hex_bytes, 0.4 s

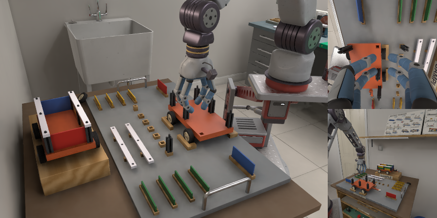R 92 381 717, 1 100 0, -91 1 -42, 24, tips 18 -20 146, 18 20 146, -18 20 146, -18 -20 146. Base. Camera 546, 0 48 87, 100 -1 0

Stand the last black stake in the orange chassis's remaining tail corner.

7D7B7BA077F67FC7FFCE3800800800800800800800800800800800800800800800
